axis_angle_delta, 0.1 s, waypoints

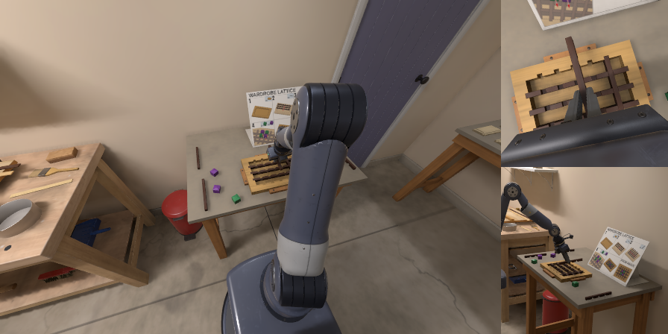R 538 -163 79, 41 -12 -90, -3 -99 12, 11. Base. Camera 17 130 653, 65 -20 -73, -29 -96 0

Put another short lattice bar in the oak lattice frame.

position: -2.9 -3.2 -2.1; rotation: -0.95 0.31 0.00 1.0; gripper: 0.0
base: 0.0 0.0 0.0
